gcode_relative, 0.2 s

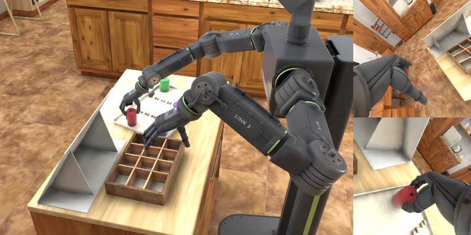R 657 -253 829, 0 0 -100, 97 23 0, 41, tips 13 12 105, 20 66 105, 5 65 105, -8 34 53, -18 33 48. L 422 401 1192, 0 0 -100, -100 0 0, 81, tips 13 10 103, 18 -89 104, 3 -90 105, -11 -90 102, -24 -88 86. Base. Camera 341 1166 1809, 6 -82 -57, -100 -9 1

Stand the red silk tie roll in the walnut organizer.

T1 G91 G1 X0.0 Y0.3 Z26.3 A0.0 B0.0 C0.0 S23.8
T1 M100 (thumb) -1.1 -8.2 3.7
T1 M100 (index) 0.2 3.0 1.6
T1 M100 (middle) 0.3 1.3 1.8
T1 M100 (ring) 0.0 -0.1 -1.5
T1 M100 (little) 0.1 1.0 -1.5
